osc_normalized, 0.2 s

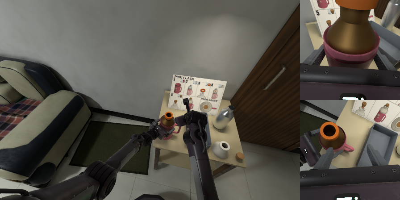R 556 -160 286, 57 7 -82, 33 -93 15, 78. L 599 -87 139, 70 -64 -31, -68 -74 0, 105. Base. Camera 135 3 904, 67 4 -74, 5 -100 0

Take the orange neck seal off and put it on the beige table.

[0.054, 0.235, 0.056, 0.113, 0.100, -0.090, -0.42, 0.003, 0.002, -0.002, 0.000, 0.000, 0.000, -0.71, 0.000, 0.000, 0.000]
